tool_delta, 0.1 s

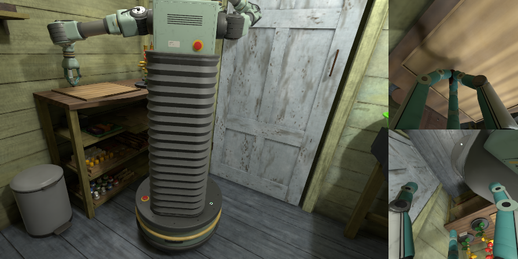R 107 -54 1252, 0 100 0, -100 0 4, 142, tips 0 -82 147, 71 41 147, -71 41 147. L -739 263 1265, 0 100 0, 64 0 77, 6, tips 0 7 147, 11 -6 146, -11 -6 147. Base. Camera 1117, 2 39 92, 100 -6 0

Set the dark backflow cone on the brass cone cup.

R500500500i500500500 L494519457500500500494t500493497i492504496m509505495 B500500500
